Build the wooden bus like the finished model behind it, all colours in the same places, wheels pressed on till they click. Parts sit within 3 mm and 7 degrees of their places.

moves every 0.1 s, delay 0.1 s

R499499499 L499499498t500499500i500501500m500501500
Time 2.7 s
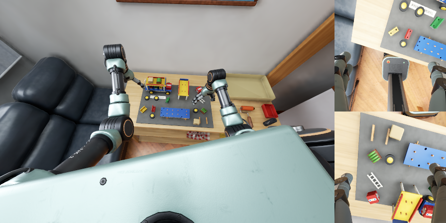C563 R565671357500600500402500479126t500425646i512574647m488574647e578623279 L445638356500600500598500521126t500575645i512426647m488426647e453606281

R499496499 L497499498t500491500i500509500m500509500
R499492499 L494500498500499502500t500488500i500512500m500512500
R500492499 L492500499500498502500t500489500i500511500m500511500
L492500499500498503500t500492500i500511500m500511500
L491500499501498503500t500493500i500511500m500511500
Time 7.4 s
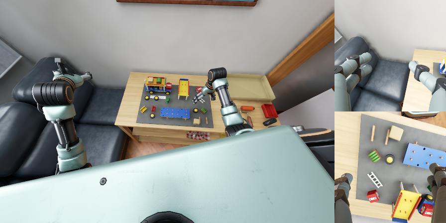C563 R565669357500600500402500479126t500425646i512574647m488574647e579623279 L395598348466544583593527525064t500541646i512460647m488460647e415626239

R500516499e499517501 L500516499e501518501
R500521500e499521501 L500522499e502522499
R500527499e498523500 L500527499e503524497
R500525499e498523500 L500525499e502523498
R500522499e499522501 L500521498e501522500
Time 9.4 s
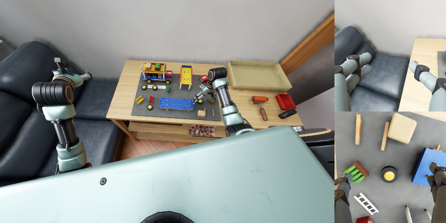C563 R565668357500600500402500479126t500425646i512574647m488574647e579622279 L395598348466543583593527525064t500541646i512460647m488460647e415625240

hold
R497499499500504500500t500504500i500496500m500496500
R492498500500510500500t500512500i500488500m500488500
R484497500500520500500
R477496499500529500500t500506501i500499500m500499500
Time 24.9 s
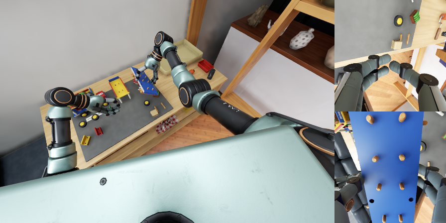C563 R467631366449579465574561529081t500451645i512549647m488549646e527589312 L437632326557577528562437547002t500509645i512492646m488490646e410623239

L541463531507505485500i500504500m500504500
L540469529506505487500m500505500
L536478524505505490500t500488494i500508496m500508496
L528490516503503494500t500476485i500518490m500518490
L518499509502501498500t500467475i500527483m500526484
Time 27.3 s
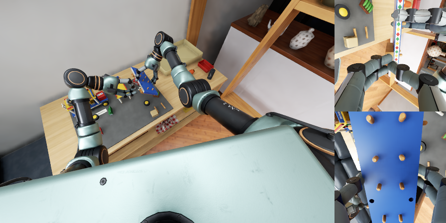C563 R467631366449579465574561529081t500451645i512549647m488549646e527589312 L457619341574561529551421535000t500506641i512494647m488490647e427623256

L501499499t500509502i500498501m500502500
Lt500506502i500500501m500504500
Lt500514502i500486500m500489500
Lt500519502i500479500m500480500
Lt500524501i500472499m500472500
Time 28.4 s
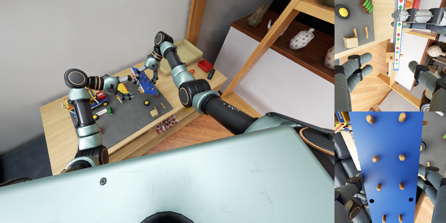C563 R467631366449579465574561529081t500451645i512549647m488549646e527589312 L458619341574560529551421535062t500540646i512461647m488461647e427624256

Li500501500
Lt500499500
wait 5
L496498499499497503500
L490497501497492506500
L481496503494484511500
L473495504491476515500
L467493505491468517500
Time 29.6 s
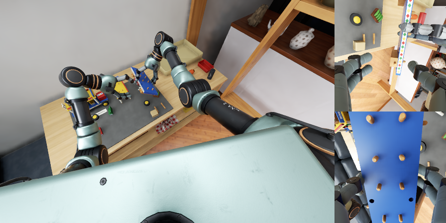C563 R467631366449579465574561529081t500451645i512549647m488549646e527589312 L452619342562570536552429548061t500539645i512462647m488461647e427623256

L463492507491463518500
L462492508494460516500
L462492509496459514500
L466495507497461512500
L471496505496466510500
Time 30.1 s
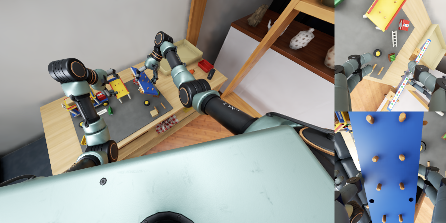C563 R467631366449579465574561529081t500451645i512549647m488549646e527589312 L431616346511586551523448582061t500539645i512462647m488461647e436622261

L480497502497476507500
L488498501498485504500
L495499500499493502500
L498499499
hold
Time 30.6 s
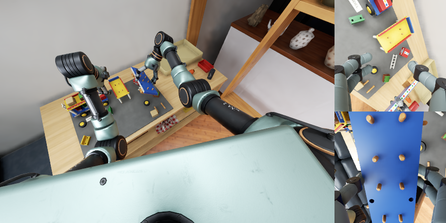C563 R467631366449579465574561529081t500451645i512549647m488549646e527589312 L423615348488588547500453588061t500539645i512462647m488461647e445620265

hold
L499501498499503502500
L495503497498508504500
L490506495496517509500
L484510494495524513500
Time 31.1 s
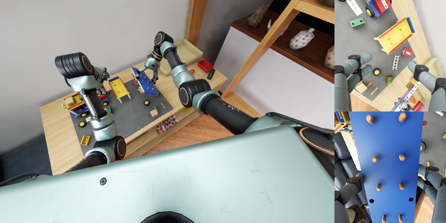C563 R467631366449578465574561529081t500451645i512549647m488549646e526590312 L421616347488588546509455589061t500539645i512462647m488461647e444620265

L480514492493532516500
L477515490491536517500
L476517488489538517500
L476518488489539516500
L476518488489539515500
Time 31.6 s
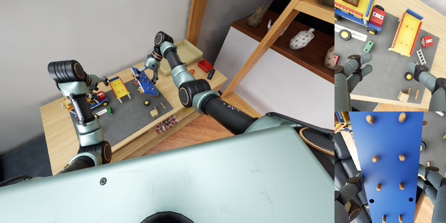C563 R467631366449579465574561529081t500451645i512549647m488549646e527590312 L410624343488591539567478571061t500539645i512462647m488461647e430622260

L475518487488540515500
L476518488489540513500
L476518488489540512500
L474519488490541512500
L474519488490542511500
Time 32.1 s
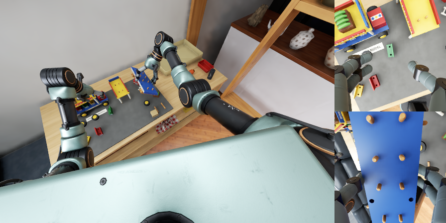C563 R467631366449579465574561529081t500451645i512549647m488549646e527590312 L398635337490596528599507510061t500539645i512462647m488461647e415621254

L474519488490542509500
L474519488490541508500
L473520488491542508500
L473520488491542507500
L473521487491542505500
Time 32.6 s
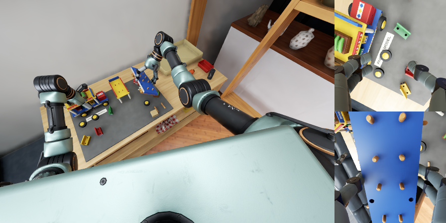C563 R467631366449579465574561529081t500451645i512549647m488549646e527590312 L384645331492598518577517439061t500539645i512462647m488461647e403617248

L472521487492543504500
L472522487493543503500
L472522487493542503500
L473522487493541502500
L474522488494540501500
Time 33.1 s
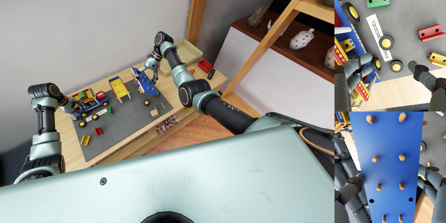C563 R467631366449579465574561529081t500451645i512549647m488549646e527590312 L369657325496600508514508401061t500539645i512462647m488461647e396613245

L473524487495540501500
L473524488496539500500
L476523489497534499500
L480522490498529499500
L488519493499520500500
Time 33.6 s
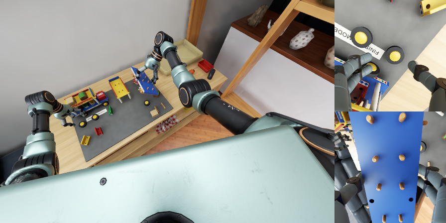C563 R467631366449579465574561529081t500451645i512549647m488549646e527590312 L355670319500600501451501413061t500539645i512462647m488461647e392610247

L494514496499511501500
L499508498500505501500
hold
L501499498500500500500
hold
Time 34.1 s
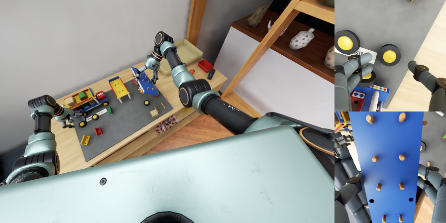C563 R467631366449579465574561529081t500451645i512549647m488549646e527590312 L353676318500600500438500421061t500539645i512462647m488461647e392609248

L501498499
hold
L502502499
L502507498
L502512498
L502514499
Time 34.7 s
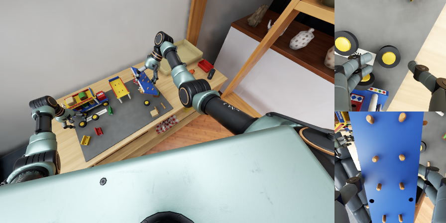C563 R467631366449579465574561529081t500451645i512549647m488549646e527590312 L353678317500600500439500421061t500539645i512462647m488461647e393610249

L502512499
L501508499t500496500i500504500m500504500
L501504499t500495500i500505500m500505500
L501502499t500495500i500505500m500505500
L501500499t500495500i500505500m500505500
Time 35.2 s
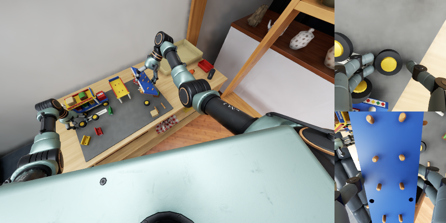C563 R467631366449579465574561529081t500451645i512549647m488549646e527590312 L353684317500600500439500421054t500536645i512465647m488464647e394610250

Lt500495500i500505500m500505500
Lt500495500i500505500m500506500
Lt500495500i500506500m500506500
Lt500500501i500506500m500506500
Lt500493498i500506498m500506498
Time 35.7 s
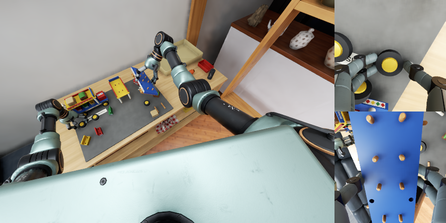C563 R467631366449579465574561529081t500451645i512549647m488549646e527590312 L353684317500600500439500421043t500531646i512471647m488471647e394610250

Lt500476492i500516495m500517495
L501499499t500462483i500526490m500526490
Lt500469487i500523492m500523492
Lt500491498i500508499m500508499
Lt500503501i500499500m500499500
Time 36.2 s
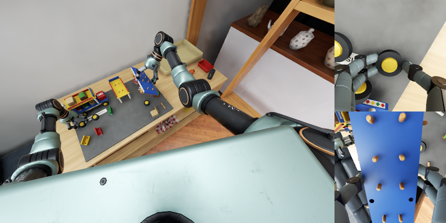C563 R467631366449579465574561529081t500451645i512549647m488549646e527590312 L353684317500600500439500421039t500528645i512472646m488472647e394610251

Lt500505501i500498500m500498500
Lt500505501i500497500m500497500
Lt500505500i500496500m500496500
Lt500502500i500496500m500496500
hold
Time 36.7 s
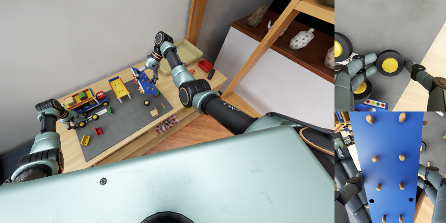C563 R467631366449579465574561529081t500451645i512549647m488549646e527590312 L353684317500600500439500421050t500535646i512468647m488468647e394610251

hold
hold
L501499499
L501500499
hold
L501498499
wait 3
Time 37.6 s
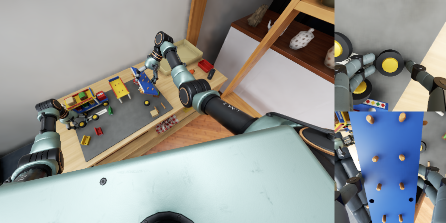C563 R467631366449579465574561529081t500451645i512549647m488549646e527589312 L353684317500600500439500421052t500535646i512466647m488466647e394610251

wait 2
Lt500498500i500501500m500501500
Lt500494500i500505500m500505500
hold
L502498499t500494500i500505500m500505500
Lt500497500i500505500m500505500
Lt500498499i500501499m500501499
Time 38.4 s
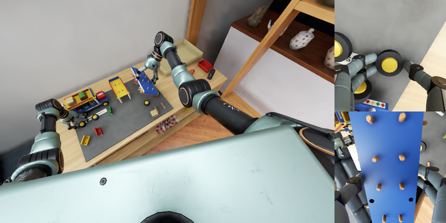C563 R467631366449579465574561529081t500451645i512549647m488549646e527590312 L353684317500600500439500421043t500531646i512470647m488470647e394610251

Lt500482494i500513496m500513496
Lt500467486i500524492m500524492
Lt500460480i500531489m500531489
Lt500462481m500531489
Lm500531488
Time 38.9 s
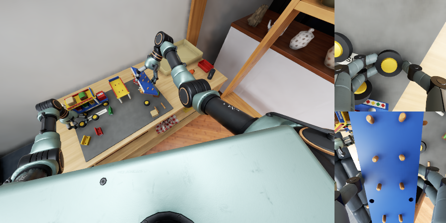C563 R467631366449579465574561529081t500451645i512549647m488549646e527590312 L353684317500600500439500421038t500527645i512472646m488472646e394610251

Li500531489
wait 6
L504491500
L507484503501500499500
L516475509504501496500
L526469516506501492500
